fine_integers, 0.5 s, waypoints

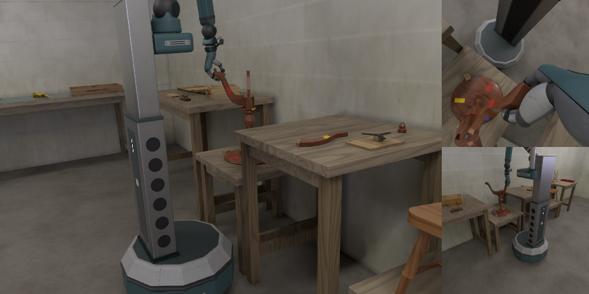R 374 148 1032, 64 -4 -77, -76 11 -64, 14, tips 16 26 124, 16 67 125, 6 43 72. Base. Camera -468 -1550 1154, 42 87 -26, 89 -45 -6
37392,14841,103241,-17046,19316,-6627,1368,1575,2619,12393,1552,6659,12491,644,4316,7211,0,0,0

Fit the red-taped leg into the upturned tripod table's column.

37427,14855,102091,-17041,19307,-6631,0,1665,3171,12288,1611,6101,12374,648,4331,6677,0,0,0
